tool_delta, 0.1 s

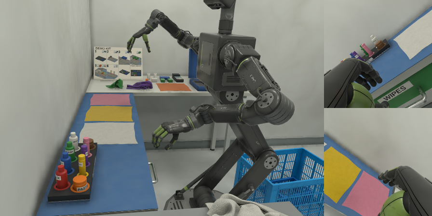R -126 181 1588, 0 100 0, -99 0 -17, 96, tips 15 -12 123, 21 106 124, 4 106 125, -13 107 122, -28 104 102. L 21 482 968, -40 91 -7, 90 41 15, 37, tips 15 -21 124, 21 -73 125, 4 -74 125, -12 -72 122, -27 -74 109. Base. Camera 1321, 2 32 95, 100 -5 0

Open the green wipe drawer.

R500500500 L503513516501500500494t500495499i500503500m500503500r500501500l500502500 B500500500
